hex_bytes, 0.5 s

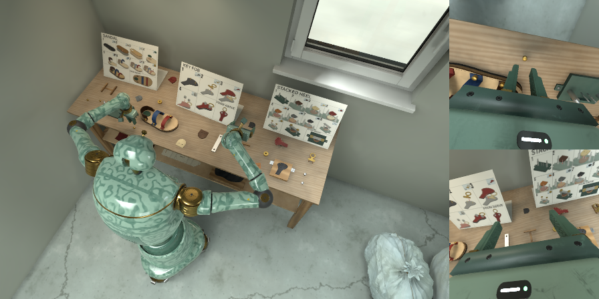R 87 1261 828, 31 58 76, 93 -1 -38, 99. L -593 1526 1042, -1 100 -2, -90 0 43, 24. Base. Camera 1589, -1 88 48, 100 1 0

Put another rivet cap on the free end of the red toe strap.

8008008008008008001998AC7F4A2B800800800C82800800800
